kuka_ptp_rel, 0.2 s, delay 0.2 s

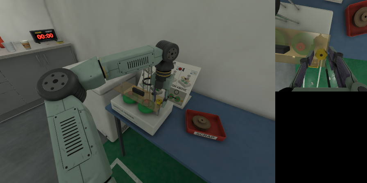R joints -21 112 77 103 65 97 -36, 606 -265 145, 0 -1 -100, -76 -65 1, 44. Torso joints 620. Base. Camera 239 -27 515, 76 -25 -59, -31 -95 0

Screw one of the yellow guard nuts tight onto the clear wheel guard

PTP_REL {A1 0.82, A2 -2.75, A3 -1.96, A4 -0.19, A5 1.98, A6 2.71, A7 20.24}
GRIP(23.6)
